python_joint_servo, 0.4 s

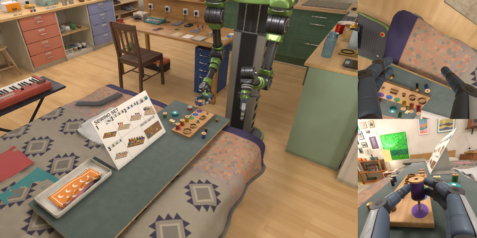R joints -10 -32 98 122 -41 -39, 425 -114 84, 100 6 0, 6 -100 0, 24, tips 0 -21 145, 12 20 146, -12 20 146. L joints -2 5 122 -14 -89 -162, 517 230 177, 1 0 -100, 94 34 1, 100, tips 0 59 146, 12 -58 146, -12 -58 146. Torso joints 535. Base. Camera 1828 671 1042, -68 -47 -56, -56 83 -1
right.servo_j([-0.174, -0.564, 1.712, 2.131, -0.712, -0.689])
right.gripper.move(0.024)
right.move_thumb(0.000, -0.021, 0.145)
right.move_index(0.012, 0.020, 0.146)
right.move_middle(-0.012, 0.020, 0.146)
left.servo_j([-0.038, 0.091, 2.125, -0.242, -1.545, -2.834])
left.gripper.move(0.100)
left.move_thumb(0.000, 0.059, 0.146)
left.move_index(0.012, -0.058, 0.146)
left.move_middle(-0.012, -0.058, 0.146)
torso.move(0.535)
base.move(0.000, 0.000, 0.000)

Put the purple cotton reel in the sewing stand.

right.servo_j([-0.172, -0.550, 1.690, 2.136, -0.719, -0.697])
right.gripper.move(0.009)
right.move_thumb(0.000, -0.007, 0.141)
right.move_index(0.012, 0.010, 0.143)
right.move_middle(-0.012, 0.009, 0.142)
left.move_index(0.012, -0.058, 0.147)
left.move_middle(-0.012, -0.058, 0.147)
